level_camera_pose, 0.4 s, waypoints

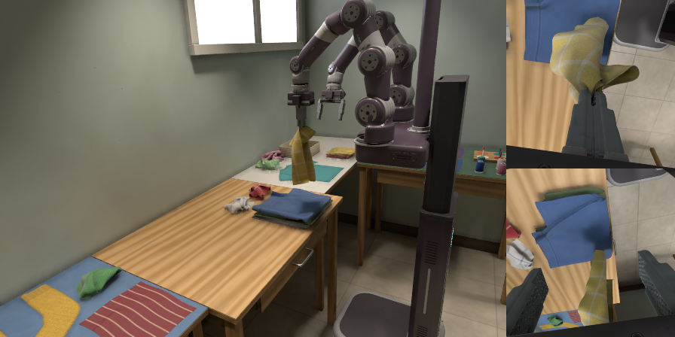R 338 303 1570, -21 93 -32, 83 0 -55, 93. L 175 273 1332, 0 100 0, 83 0 -56, 2. Base. Camera 1485, -2 32 95, 100 7 0
R584576642479593468583500445093 L544568583500600500583500444002 B500500500

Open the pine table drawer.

L544568583500600500583500444005 B502630500
